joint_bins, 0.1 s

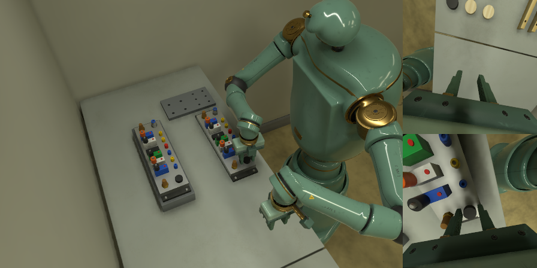R joints 61 6 -72 102 107 -139 -132, 381 30 849, 0 0 -100, -100 1 0, 36. L joints 78 73 -61 116 132 -125 2, 424 367 982, 0 0 -100, 99 11 0, 36. Torso joints 291. Camera 722 759 1920, -15 -64 -75, -96 28 -5

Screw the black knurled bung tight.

128 128 128 128 128 128 128 0 128 128 128 128 128 128 128 83 128
